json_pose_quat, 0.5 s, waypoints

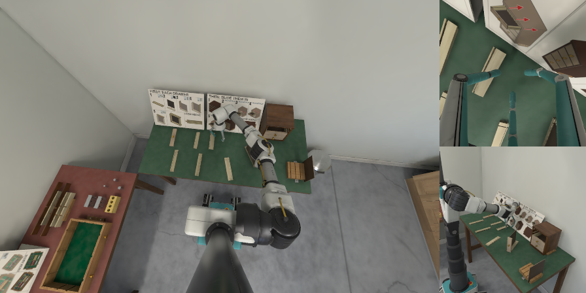R 619 69 41, 0 0 -100, 5 -100 0, 63, tips 0 -38 199, 33 19 199, -32 19 199. Base. Camera 38 -7 1180, 39 5 -92, 12 -99 -1
{"arm": {"position": [0.619, 0.069, 0.041], "rotation": [0.000, -1.000, -0.025, 0.000], "gripper": 0.063, "thumb": [0.000, -0.038, 0.199], "index": [0.033, 0.019, 0.199], "middle": [-0.032, 0.019, 0.199]}, "base": [0.000, 0.000, 0.000]}

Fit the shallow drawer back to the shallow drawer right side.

{"arm": {"position": [0.620, 0.069, 0.040], "rotation": [0.001, -1.000, -0.024, 0.000], "index": [0.032, 0.019, 0.199]}, "base": [-0.001, 0.052, 0.001]}
